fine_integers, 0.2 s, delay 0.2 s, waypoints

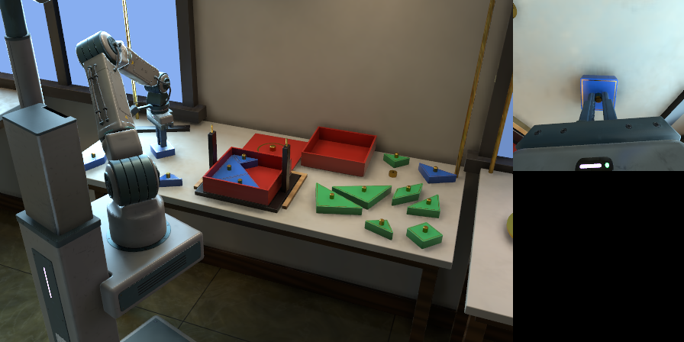R 479 378 43, 0 0 -100, 27 96 0, 13. Base. Camera -656 -989 939, 67 55 -50, 64 -77 0
47863,37789,4279,-4222,-31100,14,1279,0,0,0

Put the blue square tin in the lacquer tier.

48313,37410,7735,-4138,-31143,103,0,0,1,0
